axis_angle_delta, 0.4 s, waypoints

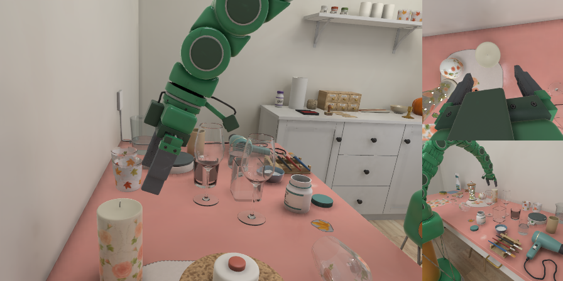R 811 45 212, 36 2 -93, 8 -100 1, 94. Camera 786 524 413, -15 -95 -28, -99 13 7

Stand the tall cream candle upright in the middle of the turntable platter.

position: 2.0 1.6 -1.3; rotation: 0.20 -0.98 0.00 2.9
